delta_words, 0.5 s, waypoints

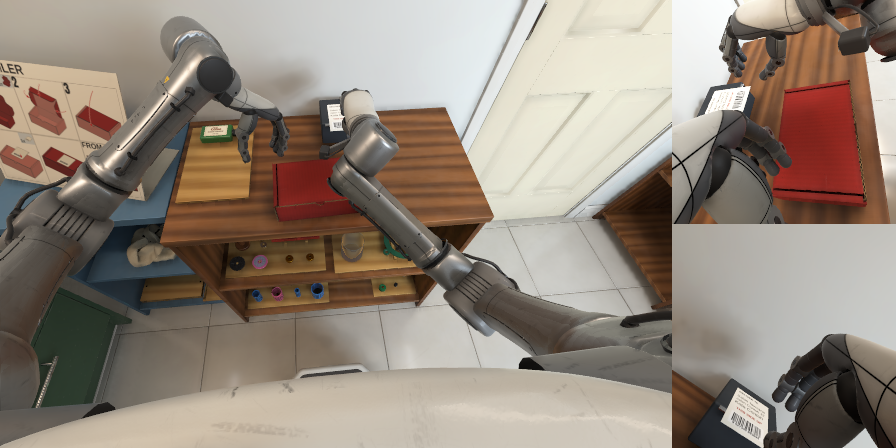R 31 485 603, -5 82 57, -8 -57 82, 29, tips 15 28 134, 25 74 135, 6 73 135, -12 74 131. L -160 473 482, -13 96 -25, -76 -26 -60, 60, tips 12 -13 134, 25 -88 135, 7 -89 135, -11 -89 131. Base. Camera 636, 0 85 53, 100 0 0

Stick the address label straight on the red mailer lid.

R left 7 down 58 away 43 tipaway 0t500499500i500500500 L right 0 open 1t500500500i500500500m500500500r500500500 B500500500
